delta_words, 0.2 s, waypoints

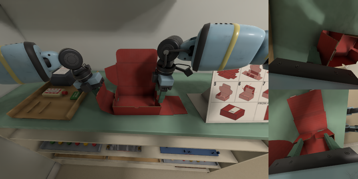R 118 303 322, -1 100 1, -2 1 -100, 73. L -166 329 326, 31 95 0, 95 -31 0, 0. Base. Camera 381, 0 65 76, 100 0 0

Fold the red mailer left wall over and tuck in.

R right 1 down 12 away 1 tipnear 1 open 1 L right 17 up 12 away 1 tipright 5 open 3
